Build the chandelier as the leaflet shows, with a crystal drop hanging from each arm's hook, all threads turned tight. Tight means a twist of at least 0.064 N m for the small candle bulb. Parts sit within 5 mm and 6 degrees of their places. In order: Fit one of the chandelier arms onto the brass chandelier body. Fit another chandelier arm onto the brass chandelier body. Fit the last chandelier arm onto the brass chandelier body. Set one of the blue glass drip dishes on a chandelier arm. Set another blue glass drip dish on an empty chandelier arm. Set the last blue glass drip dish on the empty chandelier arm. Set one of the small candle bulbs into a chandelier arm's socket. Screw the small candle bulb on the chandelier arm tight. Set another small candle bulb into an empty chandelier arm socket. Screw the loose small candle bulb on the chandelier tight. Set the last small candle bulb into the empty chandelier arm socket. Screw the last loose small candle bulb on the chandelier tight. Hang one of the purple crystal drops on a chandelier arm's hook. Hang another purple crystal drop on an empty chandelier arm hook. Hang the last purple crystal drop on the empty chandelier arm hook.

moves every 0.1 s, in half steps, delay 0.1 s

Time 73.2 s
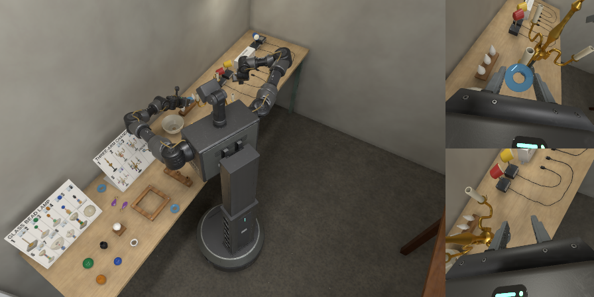C553 R518854663491577563599501512046e581776617 L434861628541558570588493454056e369808527

L538456544494512511500
L535460537495510509500
L532466535495508507500
L526482530495506507500
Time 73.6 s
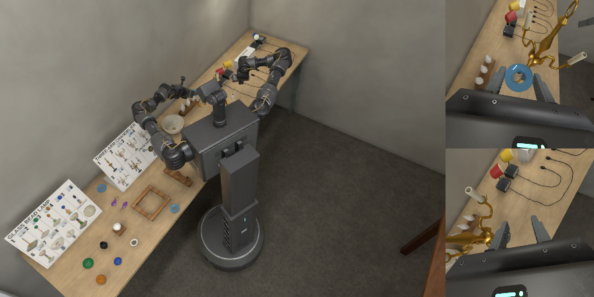C553 R518854663491577563599501512046e581776617 L442853637542564564585497447056e381798537

L521498523497506506500
L512512514499504504500
L503522505
L500522500
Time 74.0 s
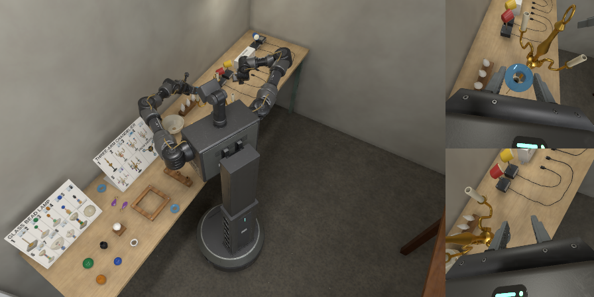C553 R518854663491577563599501512046e581776617 L446853641542566561583499444056e389795542

L498516498
L498508498
hold
hold
